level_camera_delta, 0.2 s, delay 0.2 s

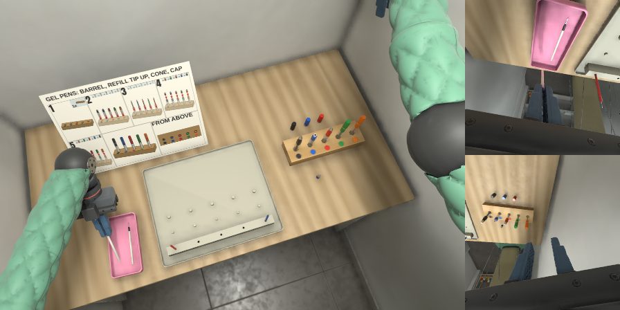R 381 654 654, 19 95 -24, 78 0 63, 30. L -337 914 148, 14 80 -59, 98 -1 22, 4. Base. Camera 1068, 0 93 37, 100 0 0

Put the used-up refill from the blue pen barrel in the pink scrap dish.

R500500501 L488508492499501500496 B500500500
